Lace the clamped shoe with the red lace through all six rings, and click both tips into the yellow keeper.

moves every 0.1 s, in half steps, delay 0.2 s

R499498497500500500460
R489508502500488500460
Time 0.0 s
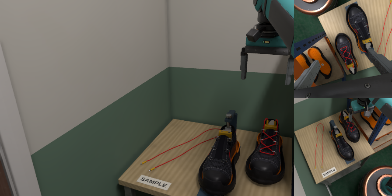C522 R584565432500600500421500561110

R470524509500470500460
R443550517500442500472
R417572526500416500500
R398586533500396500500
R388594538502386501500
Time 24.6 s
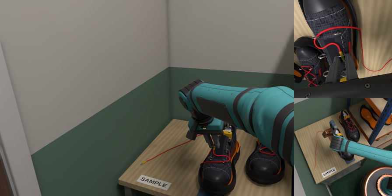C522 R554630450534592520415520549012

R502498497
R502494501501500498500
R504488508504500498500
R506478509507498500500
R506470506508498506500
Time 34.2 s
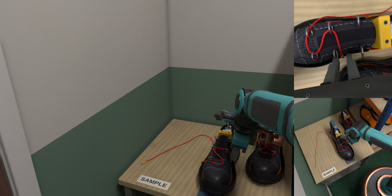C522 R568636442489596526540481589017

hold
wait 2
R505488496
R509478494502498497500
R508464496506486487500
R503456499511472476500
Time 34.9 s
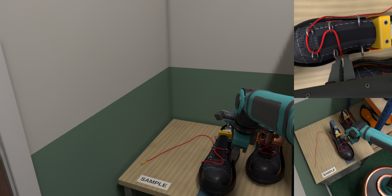C522 R569636442489596525540481590005

R496448507516456465500
R492444512521446458500
R490442515522442452500
R487440515524440451500
R486444517522440450500
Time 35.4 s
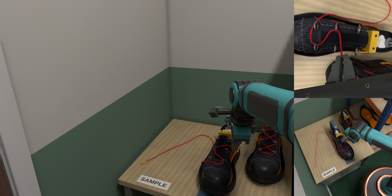C522 R569626443501594533510467594005

R484450516519440447500
R482464519515442445500
R479474520511446440500
R478482522508448438500
R475488522506450437500
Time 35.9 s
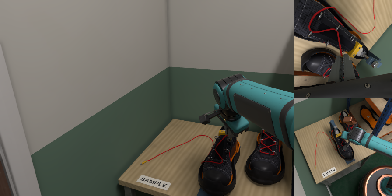C522 R565616447518585550455462581005

R475490522506450437500
R477494523505454438500
R490500532504472447500
R506508541502490461500
R520514549502502479500
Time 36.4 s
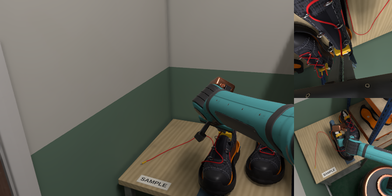C522 R561614452534570563418490556005

R525514548501504491500
R519514532
R510514514
hold
hold
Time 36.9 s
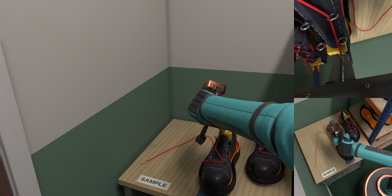C522 R564618462542564564417500555005

R499500497
R499500497500500500510
R499498497500500500508
hold
hold
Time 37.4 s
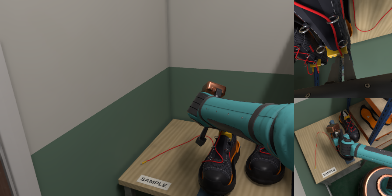C522 R564619462542564564417500555015

R502498497497500501500
R501498496482500512500
R498498492463502523507
R495498489447502536500
R490500486435500543500
R487500484432498548500
